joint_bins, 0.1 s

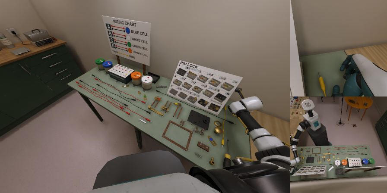R joints -1 58 67 25 -53 87, 372 -738 44, 27 2 -96, 8 -100 0, 25, tips 16 19 107, 17 75 108, 6 44 74, -10 40 66, -21 39 60. Torso joints 409. Base. Head -9 49. Camera 71 -19 659, 65 -10 -76, -15 -99 0

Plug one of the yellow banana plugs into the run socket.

137 119 121 119 130 127 62 128 129 127 128 126 127 128 128 128 128 128 128 128 128 128 128 128 128 128 128 128
